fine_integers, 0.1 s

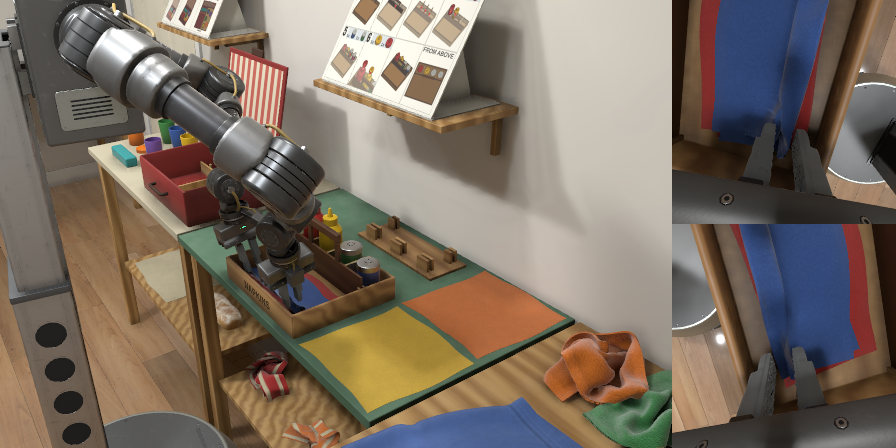R 370 -257 52, 15 22 -96, 97 14 19, 19. L 343 -70 51, 19 -10 -98, -97 -15 -18, 19. Base. Camera -45 -1450 842, 36 82 -44, 91 -42 -3
37041,-25653,5244,-20021,-23499,-4202,1854,34283,-7015,5148,-23146,20174,-3242,1852,0,0,0

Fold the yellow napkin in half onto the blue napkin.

36760,-25681,5737,-19908,-23235,-3457,1854,33995,-7049,5644,-23496,20417,-2742,1852,1,0,-1
